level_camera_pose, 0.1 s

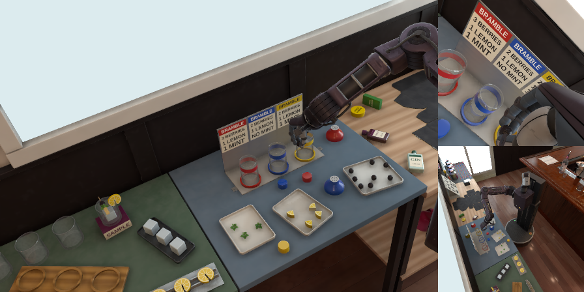R 119 817 939, 0 100 0, -45 0 89, 8, tips 12 29 105, 20 49 106, 5 49 105, -8 35 52, -18 33 47. Base. Camera 966, -9 64 76, 99 14 0
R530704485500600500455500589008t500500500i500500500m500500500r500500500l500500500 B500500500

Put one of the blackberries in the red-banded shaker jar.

R515703485500600500449500586000t500505499i499496499m500498500
